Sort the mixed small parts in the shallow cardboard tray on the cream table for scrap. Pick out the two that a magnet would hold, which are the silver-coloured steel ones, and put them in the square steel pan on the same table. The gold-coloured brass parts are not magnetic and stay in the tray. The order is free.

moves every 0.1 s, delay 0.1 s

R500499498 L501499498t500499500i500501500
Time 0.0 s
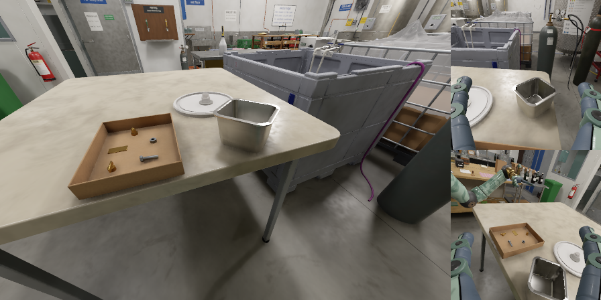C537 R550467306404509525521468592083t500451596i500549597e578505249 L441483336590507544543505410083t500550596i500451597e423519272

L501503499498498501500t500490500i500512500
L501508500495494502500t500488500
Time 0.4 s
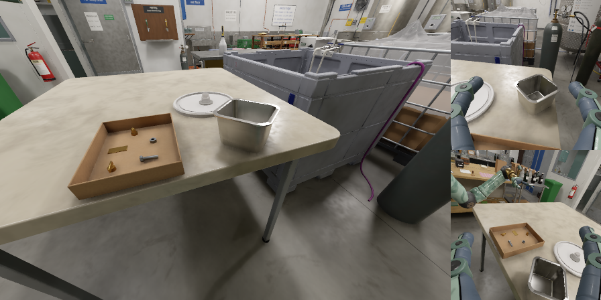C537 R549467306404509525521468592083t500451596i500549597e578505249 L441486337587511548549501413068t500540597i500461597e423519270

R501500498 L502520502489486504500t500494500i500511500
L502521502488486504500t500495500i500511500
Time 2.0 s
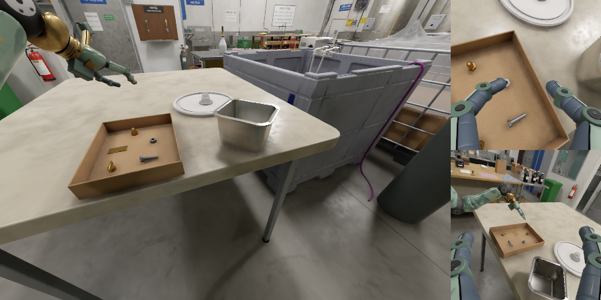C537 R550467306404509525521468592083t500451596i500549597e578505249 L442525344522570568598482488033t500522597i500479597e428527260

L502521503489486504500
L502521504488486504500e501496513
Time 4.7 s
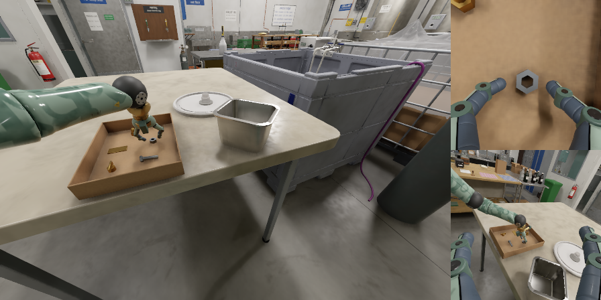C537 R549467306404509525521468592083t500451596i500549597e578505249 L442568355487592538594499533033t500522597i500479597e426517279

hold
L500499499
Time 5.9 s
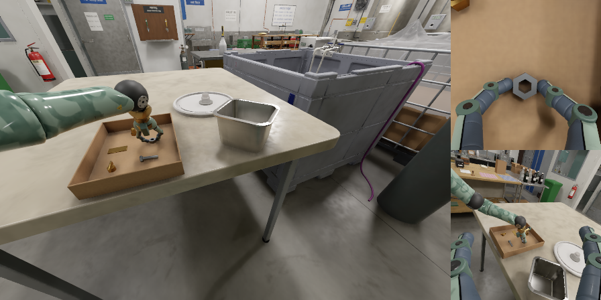C537 R549467306404509525521468592083t500451596i500549597e578505249 L441569355487592538594499533019t500515597i500484597e427517280

Lt500492497i500511496
hold
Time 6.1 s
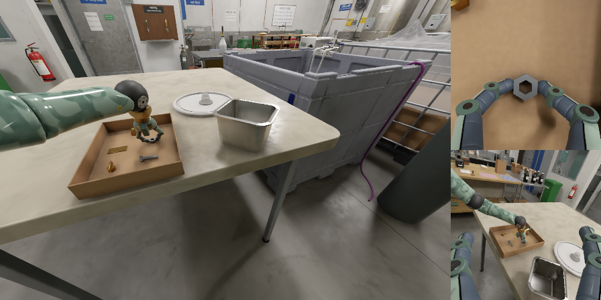C537 R549467306404509525521468592083t500451596i500549597e578505249 L441569355487592538594499533018t500515596i500486597e428517280

hold
L501486497
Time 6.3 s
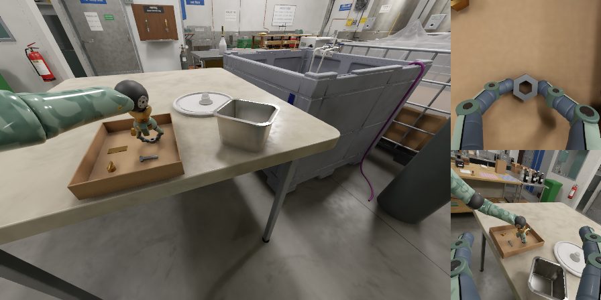C537 R549467306404509525521468592083t500451596i500549597e578505249 L441569355487592538594499533018t500514596i500486597e428517280

L502473495i500511496
L503462494
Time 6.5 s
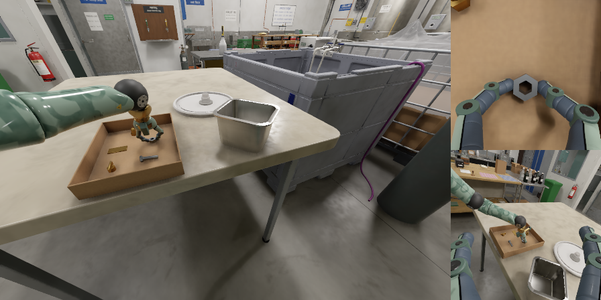C537 R549467306404509525521468592083t500451596i500549597e578505249 L442567355487592538594499533018t500514596i500486597e427516279

L506455495500501500500
L513453498500504500500e496490508
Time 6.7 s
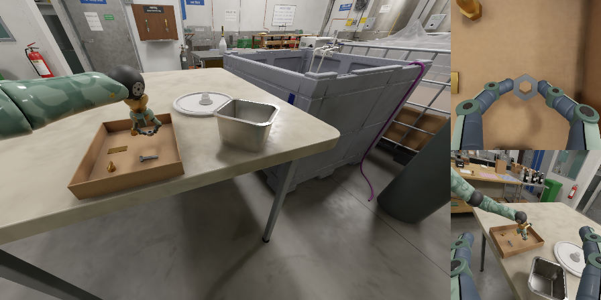C537 R549467305404509525521468592083t500451596i500549597e578505249 L442560354487592538594499533018t500514596i500486597e423514279

L521455503500507500500e505492514
L530463508499509500500e514494520
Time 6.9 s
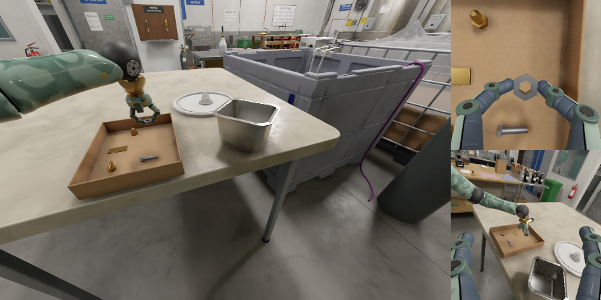C537 R549467306404509525521468592083t500451596i500549597e578505249 L445550354488592538595499530018t500514596i500486597e422512280

L538472512499512500500e522496524
L543481514499513500500e529498524
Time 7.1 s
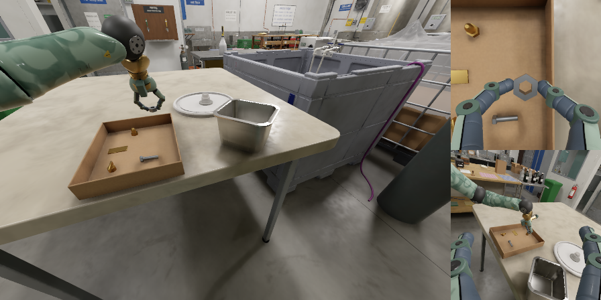C537 R549467306404509525521468592083t500451596i500549597e578505249 L451541356491592538597499524018t500514596i500486597e424511284

L546487514499514500500
L548492512500514500500
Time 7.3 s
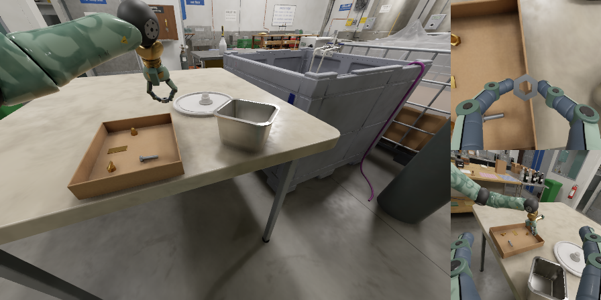C537 R549467306404509525521468592083t500451596i500549597e578505249 L460537359495592538599500514018t500514596i500486597e430510289

L549494510500514500500
L549496508500514500500e532491519
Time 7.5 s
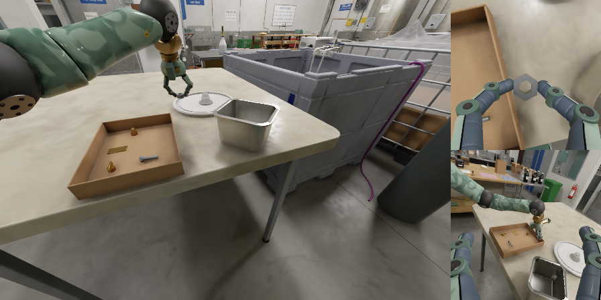C537 R549467306404509525521468592083t500451596i500549597e578505249 L470536362499592538600500504018t500514596i500486597e437509294

L549498506499513500500
L549499503499513500500
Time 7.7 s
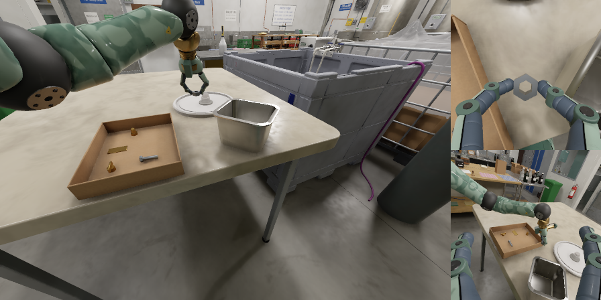C537 R549467305404509525521468592083t500451596i500549597e578505248 L481535364503593538600500493018t500514596i500486597e443508297

L548500501500513500500
L545501499500512499500
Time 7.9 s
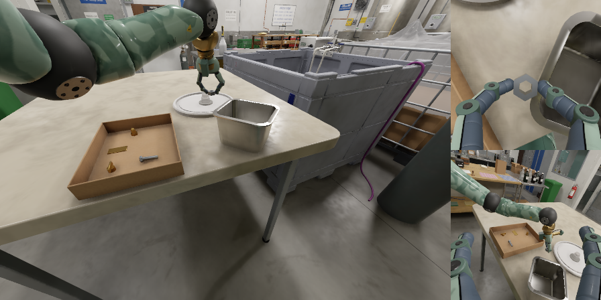C537 R549467305404509525521468592083t500451596i500549597e578505248 L492535365506593536599500484018t500514596i500486597e451506300

L540502498499510499500e528490508
L532502497500508500500e523490506
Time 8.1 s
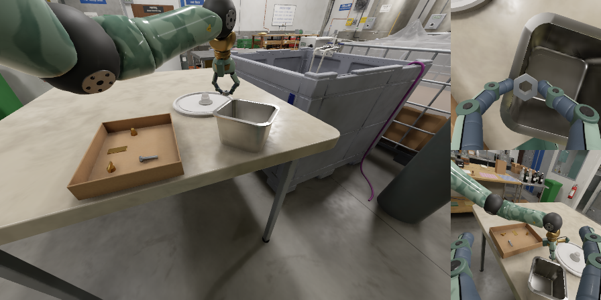C537 R549467305404509525521468592083t500451596i500549597e578505248 L502535365510593536597500475018t500514596i500486597e457505302

L523501497500506500500
L512500497500504500500
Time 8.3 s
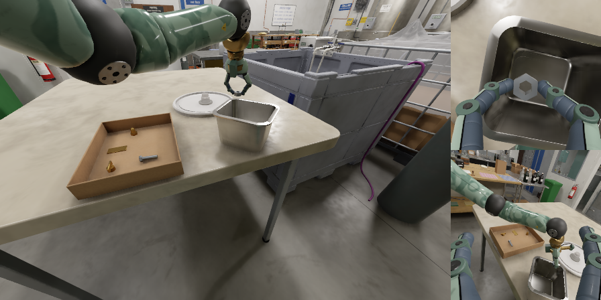C537 R549467305404509525521468592083t500451596i500549597e578505248 L510536365512593535595500468018t500514596i500486597e462503303

hold
L499499498
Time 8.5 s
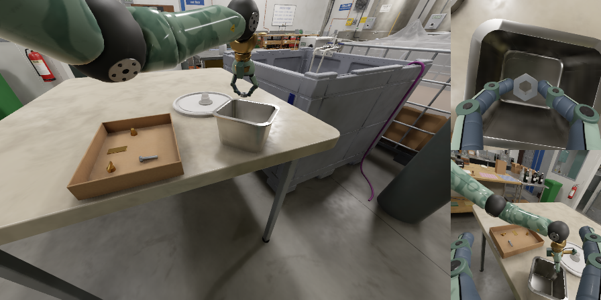C537 R549467305404509525521468592083t500451596i500549597e578505248 L513536365513593534594500465018t500514596i500486597e464502303

hold
hold
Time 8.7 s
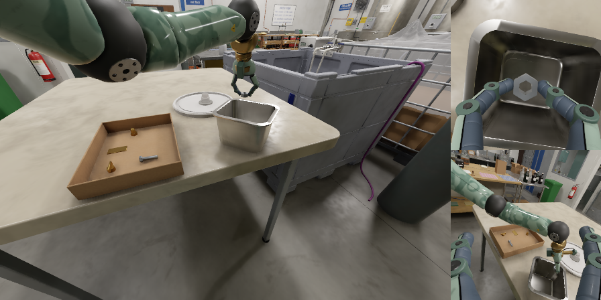C537 R549467305404509525521468592083t500451596i500549597e578505248 L513536365513593534594500465018t500514596i500486597e464502303

hold
hold
L498499498
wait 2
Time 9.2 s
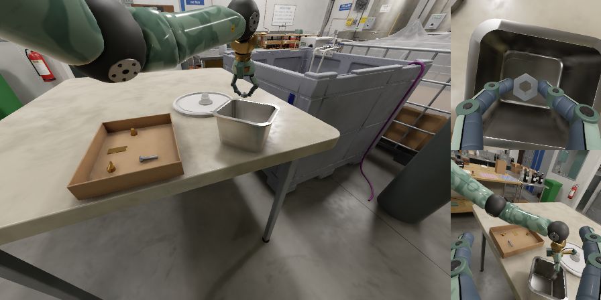C537 R549467305404509525521468592083t500450596i500549597e578505248 L513536365513593534594500465018t500514596i500486597e464502303

hold
L500511499
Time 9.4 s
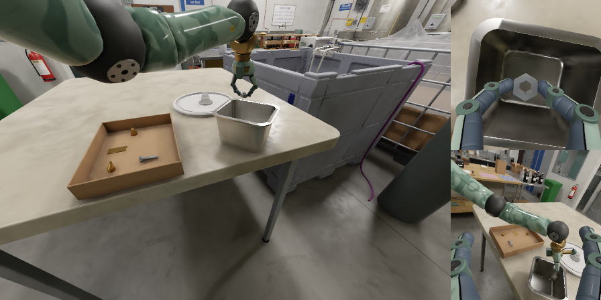C537 R549467305404509525521468592083t500451596i500549597e578505248 L512536365513593534594499465018t500514596i500486597e464502303

L500523500501499500500
L500530500501499499500
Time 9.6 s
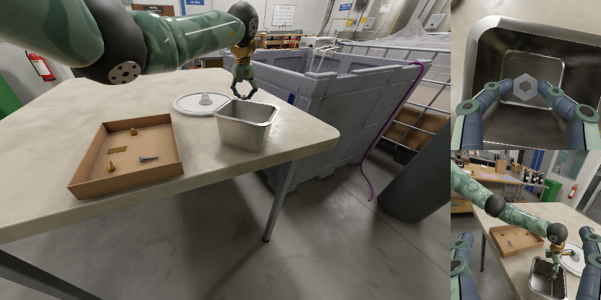C537 R549467305404509525521468592083t500451596i500549597e578505248 L513540365513593534594500465018t500514596i500486597e464503303

L500532500501499499500
L500533500502499499500
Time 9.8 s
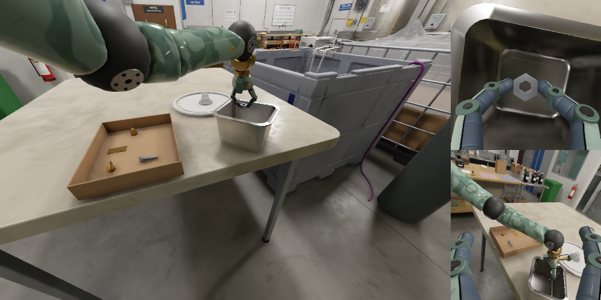C537 R549467305404509525521468592083t500450596i500549597e578505248 L513547365513593535594499466018t500514596i500486597e465505302

L501533500502499499500
L500532500
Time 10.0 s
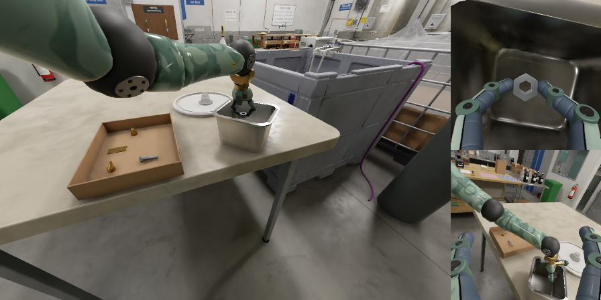C537 R549467305404509525521468592083t500451596i500549597e578505248 L513554366514592536594499467018t500514596i500486597e467506301

L500529500502499499500
L500523500
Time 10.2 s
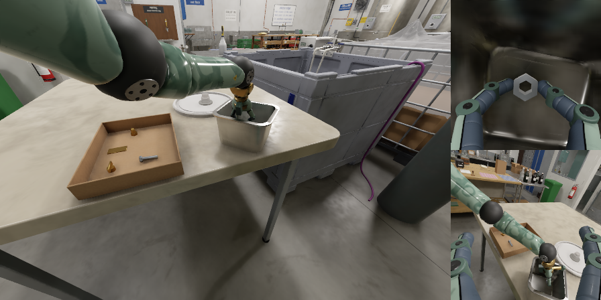C537 R549467305404509525521468592083t500450596i500549597e578505248 L513561366514592537595499467018t500514596i500486597e470507300

L500516499t500494498i500509497
L499508498t500498499i500503499
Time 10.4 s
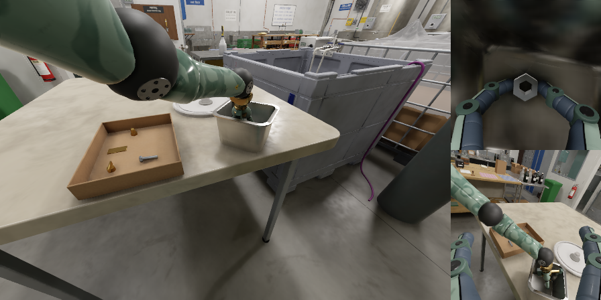C537 R549467305404509525521468592083t500450596i500549597e578505248 L513566367514591538595499468018t500514596i500486597e474506299

Lt500501500i500499500
Lt500503500i500497500
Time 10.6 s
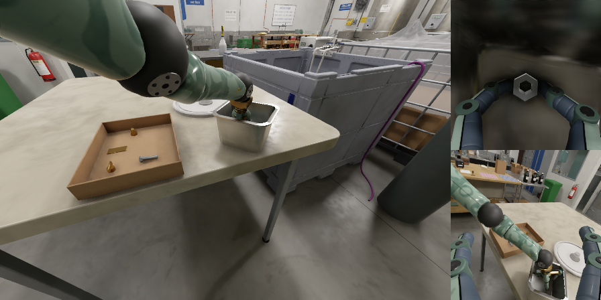C537 R549467305404509525521468592083t500450596i500549597e578505248 L513568367514591538595499468019t500515596i500485597e477505299

Lt500505500i500495500
Lt500506500i500495500
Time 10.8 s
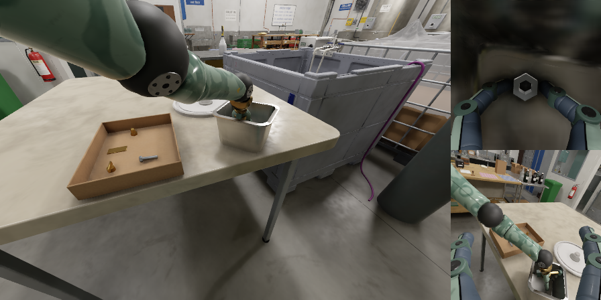C537 R549467305404509525521468592083t500451596i500549597e578505248 L513568367514591538595499468022t500516596i500484597e477505299

Lt500504500
hold
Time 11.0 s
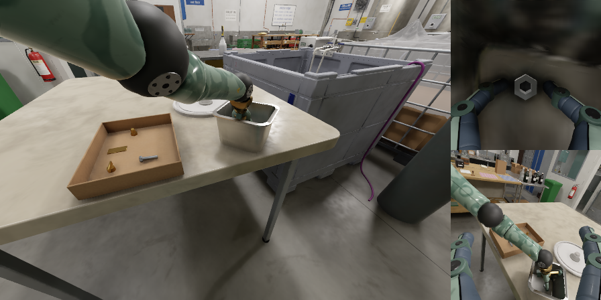C537 R549467305404509525521468592083t500451596i500549597e578505248 L513568367514591538595499468029t500520596i500481597e477505299

hold
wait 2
L499484497
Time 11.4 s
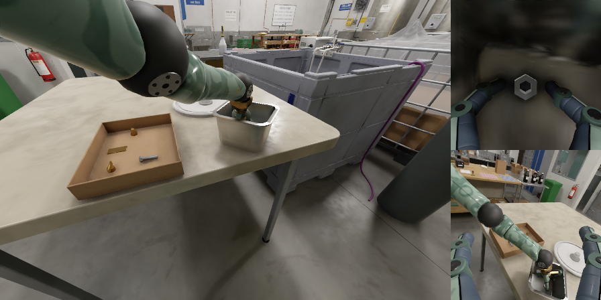C537 R549467305404509525521468592083t500451596i500549597e578505248 L513568367514591538595499468031t500521596i500479597e477505299

L499469497
L498458497
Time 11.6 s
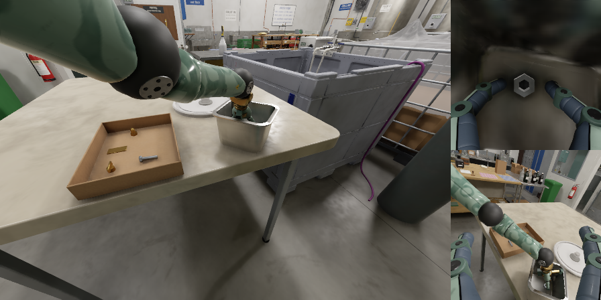C537 R549467305404509525521468592083t500451596i500549597e578505248 L514564367514591538595499468031t500521596i500479597e475506299

L497451497
L494447497500501500500
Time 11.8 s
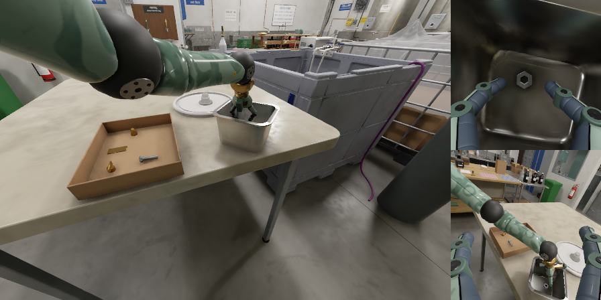C537 R549467305404509525521468592083t500451596i500549597e578505248 L513554366514591538595499468031t500521596i500479597e469506300

L488449496500503501500t500496500i500503500
L474461494500506501500i500507499
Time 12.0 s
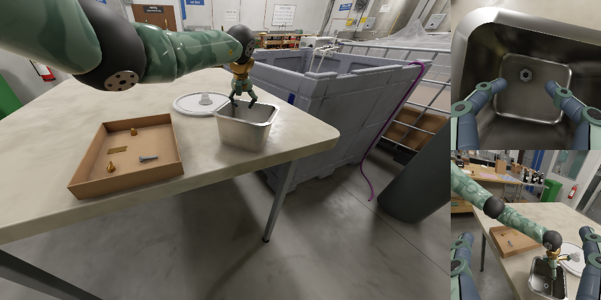C537 R549467305404509525521468592083t500451596i500549597e578505248 L512543366514591538594499467031t500521596i500479597e464505302

L459475492500509501500t500497500i500503500
L450488489500511502500t500497500i500506499
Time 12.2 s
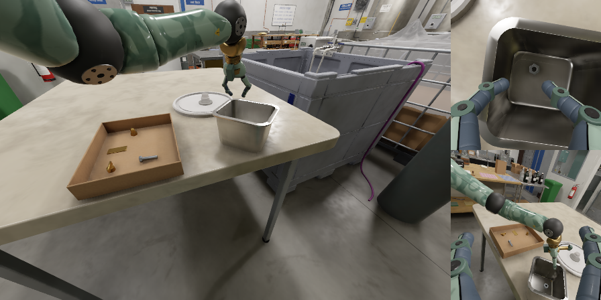C537 R549467305404509525521468592083t500450596i500549597e578505248 L505536365515591537593500462024t500518596i500483596e457503303

L448497486500512503500t500500501i500499500
L448501483499513503500
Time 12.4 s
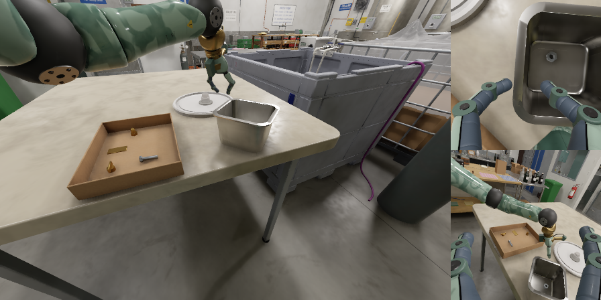C537 R549467305404509525521468592083t500450596i500549597e578505248 L494534363517592536589502454021t500517596i500485596e446502302

L449503481499513503500t500501500
L451505479500513503500
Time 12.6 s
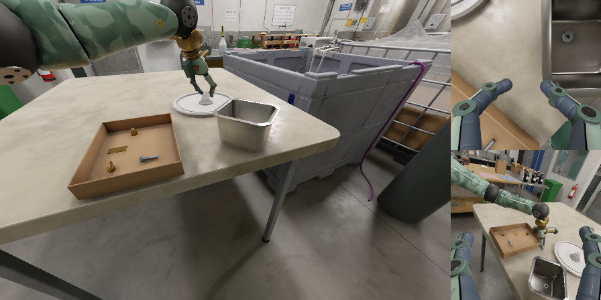C537 R549467305404509525521468592083t500451596i500549597e578505248 L483535359518592534584503446023t500517597i500483596e435501298

L453507476500513503500
L455510473499513502500
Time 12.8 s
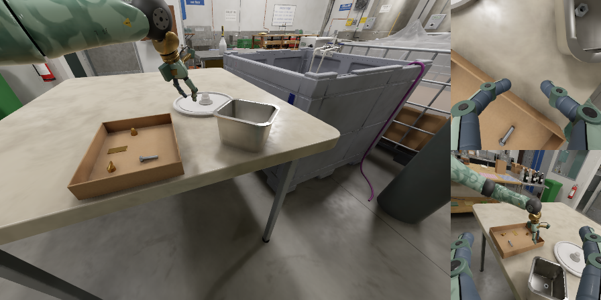C537 R549467305404509525521468592083t500451596i500549597e578505248 L472536354519593532578505438024t500518596i500483596e425499294

L456512471499514502500
L459514469500514503500
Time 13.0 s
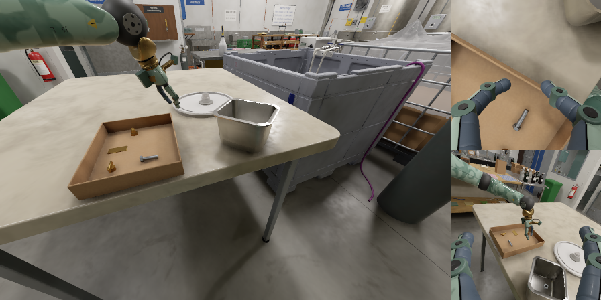C537 R549467305404509525521468592083t500451596i500549597e578505249 L463539349521593529571506430024t500518596i500483596e416495289

L462515468500513503500
L466516468500513503500
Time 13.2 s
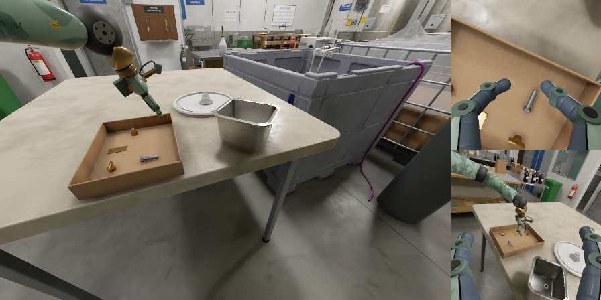C537 R549467306404509525521468592083t500451596i500549597e578505249 L454542342522594527563507423024t500518596i500483596e408488283

L471516470499512503500
L478513475499509502500
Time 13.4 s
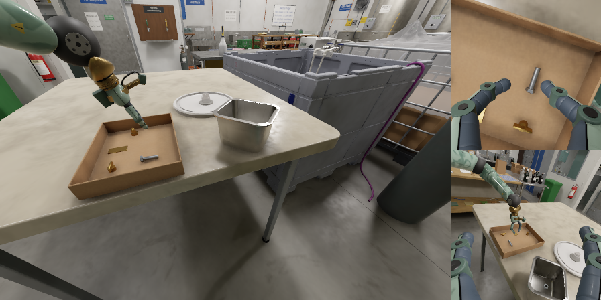C537 R549467306404509525521468592083t500451596i500549597e578505249 L447546336522594525555509417024t500518596i500483596e403480280

L484510480500507501500
L492505488
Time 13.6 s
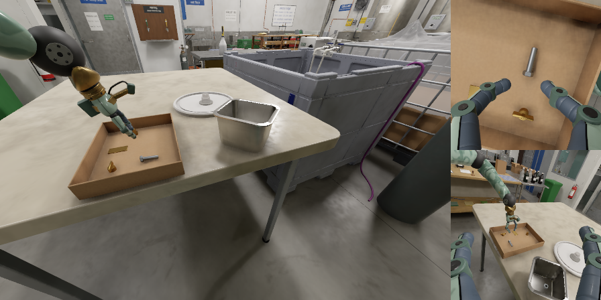C537 R550467306404509525521468592083t500451596i500549597e578505249 L443549331523595523550509414024t500518596i500483596e402474278

hold
L500499498
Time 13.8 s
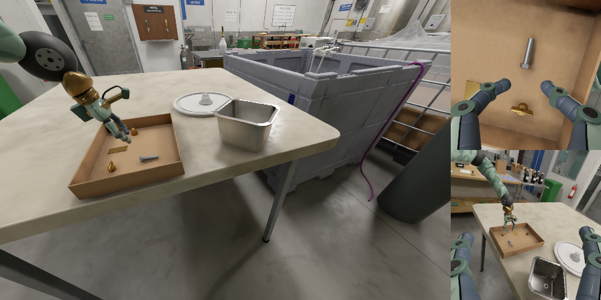C537 R549467306404509525521468592083t500450596i500549597e578505249 L441550329523595522548509413024t500518596i500483596e401471278

hold
L501501498
L503509500500501501500
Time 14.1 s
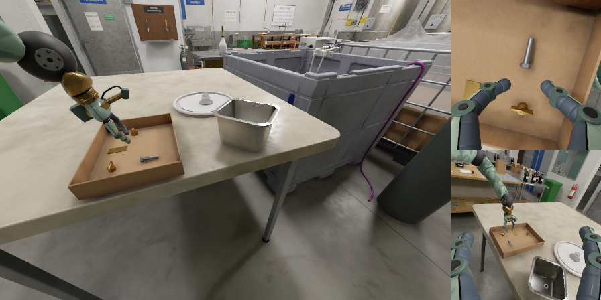C537 R549467306404509525521468592083t500451596i500549597e578505249 L441550329523595522548509413024t500518596i500483596e401471278

L505519503500503501500
L507525504500503500500
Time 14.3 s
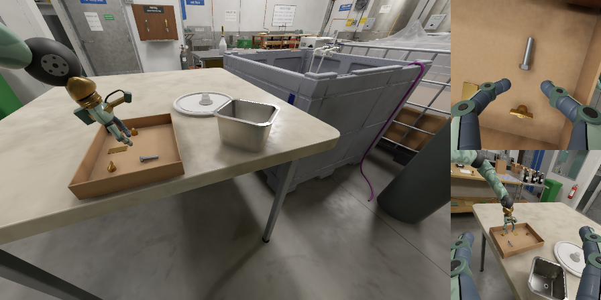C537 R549467306404509525521468592083t500450596i500549597e578505249 L442553330522595522547509412024t500518596i500483596e401474278

L507527505500503500500
L507526504500503500500
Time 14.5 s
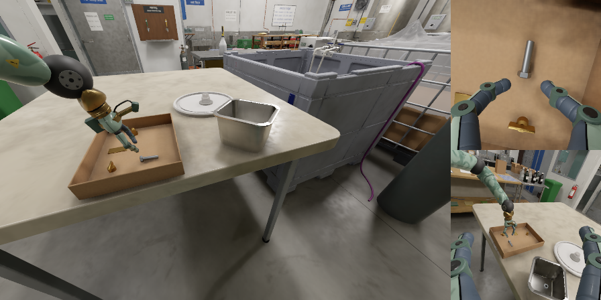C537 R549467306404509525521468592083t500451596i500549597e578505249 L443559331523595521545509411024t500518596i500483596e403481278

L506523503500503501500
L505517502501503501500
